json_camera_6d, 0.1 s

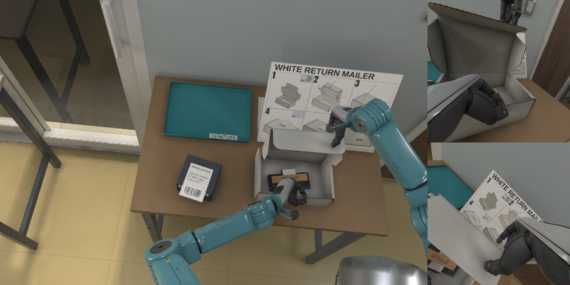R 347 -22 1097, -7 62 78, 5 -78 62, 30, tips 15 15 125, 15 77 125, 6 43 74. L 284 172 1190, 73 36 59, -7 89 -45, 0, tips 16 -36 124, 17 -53 124, 6 -44 63. Base. Camera 1997, 6 -45 -89
{"right": {"position": [0.347, -0.022, 1.097], "rotation": [-0.996, -0.081, -0.023, 0.050, -0.783, 0.620], "gripper": 0.030, "thumb": [0.015, 0.015, 0.125], "index": [0.015, 0.077, 0.125], "middle": [0.006, 0.043, 0.074]}, "left": {"position": [0.284, 0.172, 1.190], "rotation": [0.682, -0.284, -0.674, -0.074, 0.890, -0.449], "gripper": 0.000, "thumb": [0.016, -0.036, 0.124], "index": [0.017, -0.053, 0.124], "middle": [0.006, -0.044, 0.063]}, "base": [0.000, 0.000, 0.000]}

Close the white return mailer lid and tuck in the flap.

{"right": {"position": [0.345, 0.001, 1.116], "rotation": [-0.997, -0.080, -0.021, 0.054, -0.816, 0.576], "gripper": 0.029, "thumb": [0.015, 0.016, 0.125], "index": [0.015, 0.078, 0.125], "middle": [0.006, 0.043, 0.074]}, "left": {"position": [0.263, 0.166, 1.177], "rotation": [0.687, -0.224, -0.692, -0.079, 0.923, -0.377], "gripper": 0.009, "thumb": [0.016, -0.028, 0.124], "index": [0.016, -0.063, 0.124], "middle": [0.006, -0.043, 0.070]}, "base": [0.000, 0.000, 0.000]}
